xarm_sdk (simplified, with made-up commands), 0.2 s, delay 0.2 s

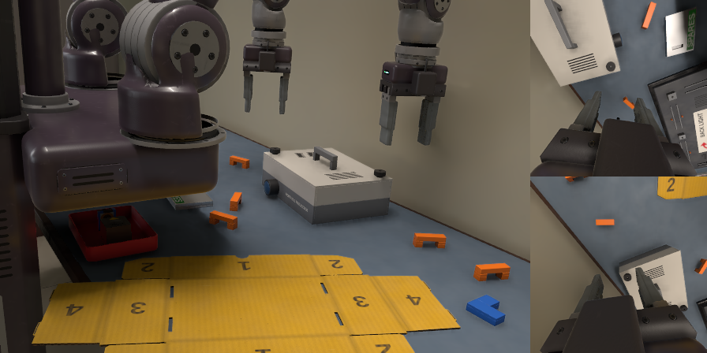R 486 -163 160, 1 0 -100, -95 31 -1, 60. L 380 134 160, 1 0 -100, -85 52 -1, 60. Base. Camera -164 -791 360, 49 82 -31, 87 -50 6
right.set_servo_cartesian([486.0, -162.7, 160.1, -179.6, 0.1, -108.3])
right.set_gripper_position(539)
left.set_servo_cartesian([379.9, 133.7, 160.4, -179.7, 0.2, -121.5])
left.set_gripper_position(541)
base.move(0.0, 0.0, 0.0)

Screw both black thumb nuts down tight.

finish()
